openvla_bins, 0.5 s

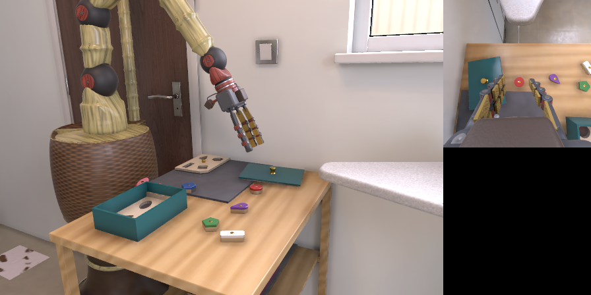R 93 -16 1072, 43 90 7, -43 27 -86, 58. Camera 436, -3 -96 -27

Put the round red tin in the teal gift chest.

129 155 135 128 128 128 112
